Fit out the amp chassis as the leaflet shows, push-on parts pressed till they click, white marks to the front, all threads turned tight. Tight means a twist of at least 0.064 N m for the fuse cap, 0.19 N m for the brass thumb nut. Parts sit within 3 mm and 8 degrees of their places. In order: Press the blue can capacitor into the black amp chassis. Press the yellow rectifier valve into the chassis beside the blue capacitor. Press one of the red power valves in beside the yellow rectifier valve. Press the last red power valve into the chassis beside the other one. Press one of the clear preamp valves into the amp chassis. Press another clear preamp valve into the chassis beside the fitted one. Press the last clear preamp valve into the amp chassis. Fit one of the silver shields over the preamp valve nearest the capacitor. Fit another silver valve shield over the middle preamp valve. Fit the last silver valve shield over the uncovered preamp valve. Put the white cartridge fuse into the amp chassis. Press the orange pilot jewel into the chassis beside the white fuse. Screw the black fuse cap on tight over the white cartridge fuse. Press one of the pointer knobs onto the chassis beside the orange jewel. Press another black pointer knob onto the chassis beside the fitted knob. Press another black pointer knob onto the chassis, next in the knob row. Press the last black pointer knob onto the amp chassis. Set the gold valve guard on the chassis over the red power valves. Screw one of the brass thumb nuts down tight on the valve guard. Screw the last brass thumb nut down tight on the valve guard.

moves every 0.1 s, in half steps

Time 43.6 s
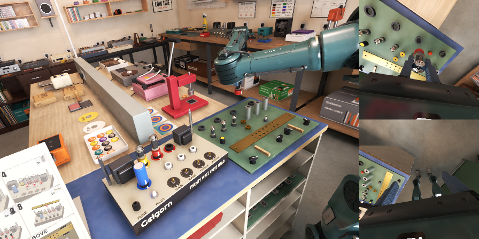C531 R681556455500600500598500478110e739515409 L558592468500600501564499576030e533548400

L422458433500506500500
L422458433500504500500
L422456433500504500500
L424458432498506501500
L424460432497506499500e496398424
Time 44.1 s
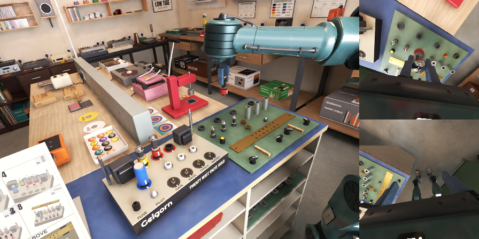C531 R681556455500600500598500478110e739515409 L538581450500600500568500573030e524522378

L421462431499506498500e504416427
L419462432500506500500
L421464431500506500500
L421468431498506501500
L419472430498504501500
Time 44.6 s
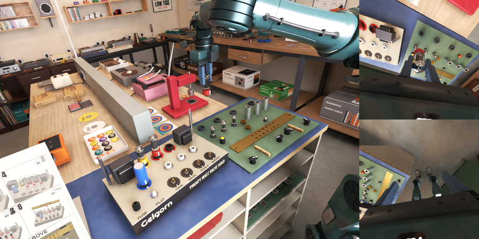C531 R681556455500600500598500478110e739514409 L519572434501600500572499570030e526505360

L418476428498504501500
L418480428500506500500
L418486428500506500500
L416498429498504501500
L418512428498504501500
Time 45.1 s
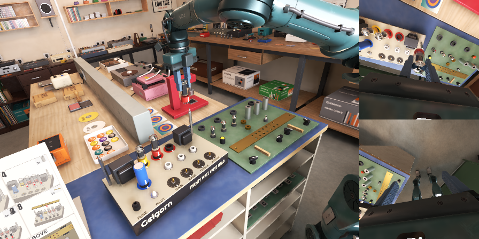C531 R681556455500600500598500478110e739514409 L495569413501600500575499566030e529501348

L421530431498504501500
L428548437500504500500
L440570449501504502500
L453588461499504503500
L469596474
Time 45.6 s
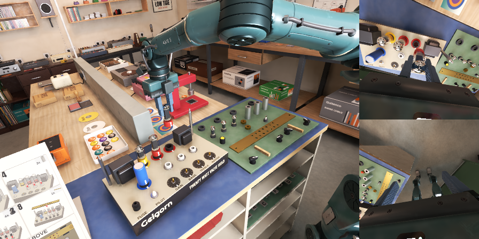C531 R681556455500600500598500478110e739514409 L479586399501600500577500563030e527508345

L480596484500502500500
L491578493
L497556497
L500528500
L500508500
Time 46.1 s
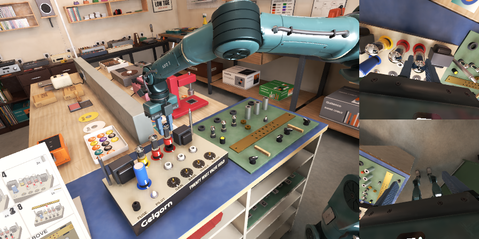C531 R681556455500600500598500478110e739514409 L477601398501600500578500563030e524514349

hold
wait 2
L500502500
L501508502501500502500
L503512501502500504500
L503512501
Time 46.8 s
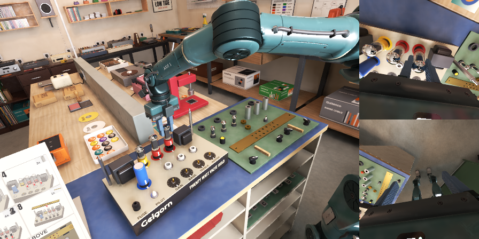C531 R681556455500600500598500478110e739514409 L477603398499600500578500563030e524515349

L499510498
L500510500
L500512500
L500514500
L500518500
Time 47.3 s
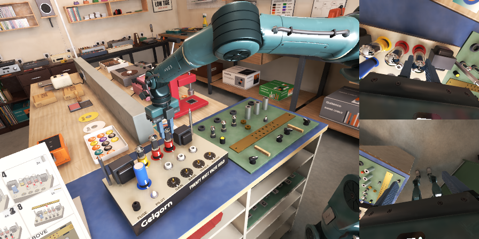C531 R681556455500600500598500479110e739514409 L477605398499600501578500563030e524515349

L500518500
L498522501
L498526501
L498530501
L500528500
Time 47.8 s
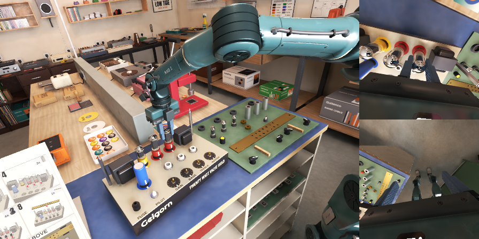C531 R681556455500600500598500478110e739514409 L477606398499600501578500563030e524516350

L498504501
hold
hold
hold
hold
hold
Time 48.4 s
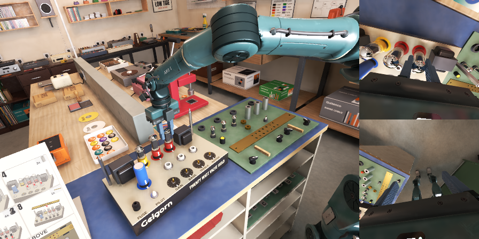C531 R681556455500600500598500479110e739514409 L477606398499600500578500563030e524516350

L500500500
L500496500
hold
hold
L500498500501500502510
L500500500501500502508
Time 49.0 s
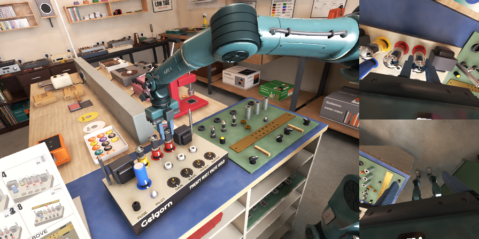C531 R681556455500600500598500478110e739514409 L477606398499600500578500563032e524516349

hold
hold
hold
hold
hold
L500478500
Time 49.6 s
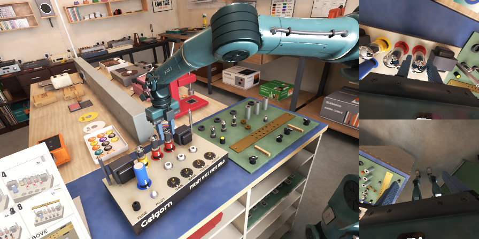C531 R681556455500600500598500478110e739514409 L477606398499600501578501563038e524516349

L502450499
L504422498
L515412500
L550450505499502498500
L585500512499504498497
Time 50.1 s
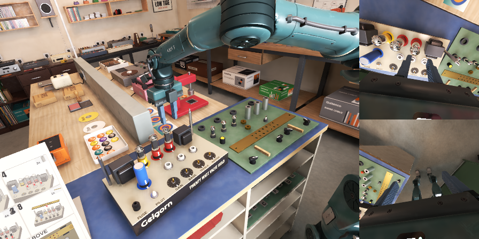C531 R681556455500600500598500478110e739514409 L484590399499600500578501562038e527508343

L601532523499506498500
L600540532499506498500
L594544543499506498500
L590546553499506498500
L583548563499506498500
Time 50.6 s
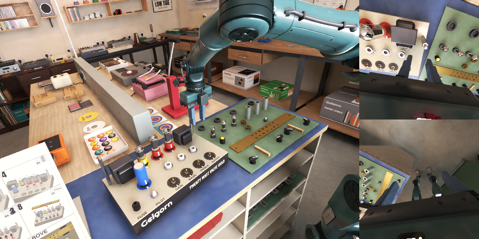C531 R681556455500600500598500478110e739514409 L509601409500600500581500558035e527506346

L574548569500506500500
L563552573500506500500
L554554571
L535548553501502497500
L518538532
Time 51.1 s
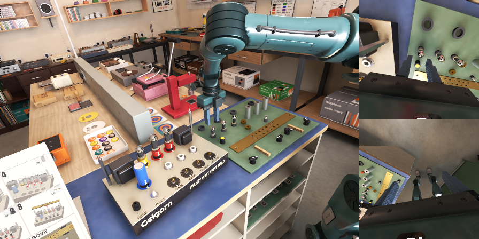C531 R681556455500600500598500479110e739514409 L523614425501600499583500555035e523515362

L505520513
L502508504
L500500500
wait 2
L500500500
L500502500
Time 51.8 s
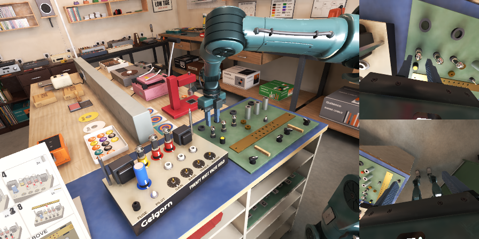C531 R681556455500600500598500478110e739514409 L523616426501600500583500555035e523517365

L499512498
L500522496501502502500
L501534497
L500540500
L498538501
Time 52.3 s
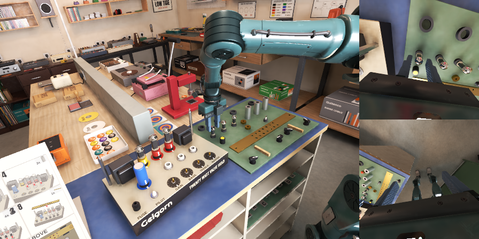C531 R681556455500600500598500478110e739514409 L524622426500600500584500554035e522519367

L498530501
L499516498
L500506500
L500500500
L500500500500500500475
hold
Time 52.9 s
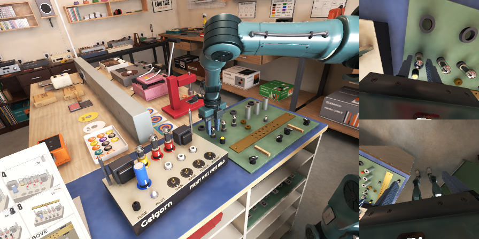C531 R681556455500600500598500478110e739514409 L523626426500600500584500554033e522521369

hold
hold
hold
hold
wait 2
L500486500
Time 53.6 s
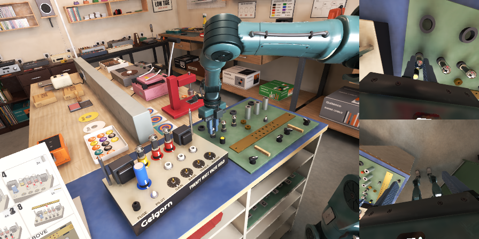C531 R681556455500600500598500478110e739514409 L523626426500600500584500554020e522521369

L499470498
L498450486500498500500
L493438468e504466448
L479440444500498500500e509458433
L464454424499496498500
